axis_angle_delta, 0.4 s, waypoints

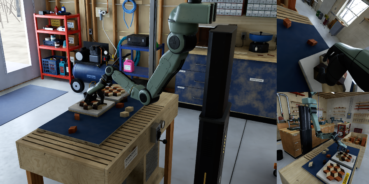R 687 -115 61, 0 -1 -100, 87 50 -1, 15, tips 23 32 129, 23 79 131, 8 53 76, -14 50 68. Base. Camera -304 1361 827, 39 -85 -36, -91 -41 0

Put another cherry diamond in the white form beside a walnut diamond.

position: -0.5 5.8 1.8; rotation: 0.01 -0.04 -1.00 2.9; gripper: 2.1; thumb: 0.0 -0.5 0.0; index: -0.1 0.6 0.0; middle: 0.0 -0.1 1.2; ring: 0.0 -0.2 1.1
base: 0.0 0.0 0.0
